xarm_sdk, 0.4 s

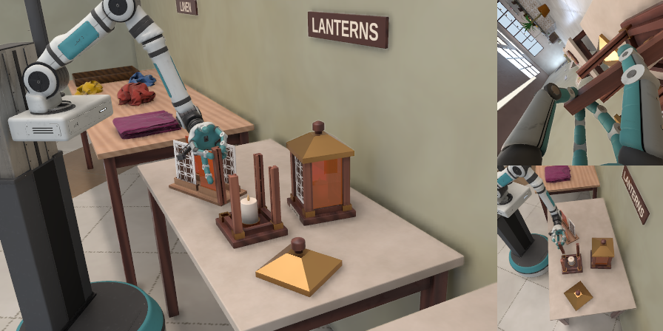R 652 -110 243, 58 -78 -24, 81 59 6, 18, tips 0 -19 147, 90 -29 145, 9 13 146, -10 13 146, -89 -29 145. Base. Camera 1069 -1438 730, -22 91 -36, 98 21 -7
arm.set_servo_cartesian([652.5, -109.7, 242.7, 164.7, 75.8, 111.0])
arm.set_gripper_position(97)
arm.move_thumb(0.0, -18.8, 147.0)
arm.move_index(89.5, -28.8, 145.0)
arm.move_middle(9.3, 12.9, 146.4)
arm.move_ring(-9.9, 13.1, 145.8)
arm.move_little(-89.4, -28.7, 145.2)
base.move(0.0, 0.0, 0.0)

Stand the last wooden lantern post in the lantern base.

arm.set_servo_cartesian([654.1, -101.8, 221.7, 178.4, 81.1, 121.3])
arm.set_gripper_position(17)
arm.move_thumb(1.0, 5.2, 131.9)
arm.move_index(90.0, -29.0, 144.5)
arm.move_middle(10.0, -6.9, 137.2)
arm.move_ring(-13.7, -2.8, 139.6)
arm.move_little(-89.8, -28.9, 144.7)
base.move(0.1, -0.2, 0.0)
